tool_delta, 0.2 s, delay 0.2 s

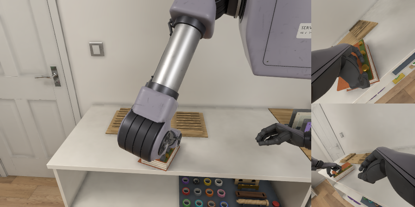R 391 496 635, -85 53 3, -8 -20 98, 4, tips 15 37 125, 21 57 125, 5 57 125, -12 57 122, -30 58 110. L 31 633 715, 0 100 -1, -26 -1 -97, 18, tips 16 -24 109, 23 -69 110, 5 -44 74, -11 -40 66, -27 -37 59. Base. Camera 690, -1 46 89, 100 2 0

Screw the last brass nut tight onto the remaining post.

R500500500t500500500i500500500m500499500r500500500l500500500 L501502501501500429501t500500500i500500500m500500500r500500500l500500500
